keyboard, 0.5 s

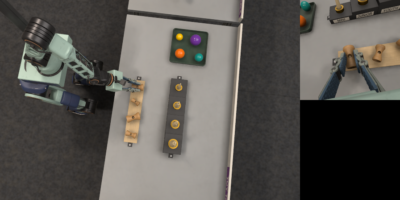R -78 1454 327, 67 75 -2, -2 0 -100, 23. Base. Camera 1499, 0 98 17, 100 0 0

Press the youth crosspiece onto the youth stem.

> d11 r41 s9 x23
